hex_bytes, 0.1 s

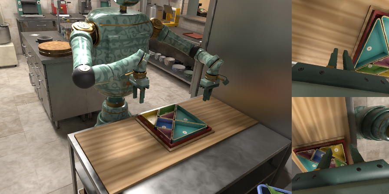R 2 524 971, 2 100 -1, -57 2 82, 50. L 389 552 1081, 0 100 0, -82 0 -57, 16. Base. Camera 681, 4 47 88, 100 -8 0

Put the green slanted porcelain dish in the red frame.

8108007F48008008008AD805805803800800800DA8800800800
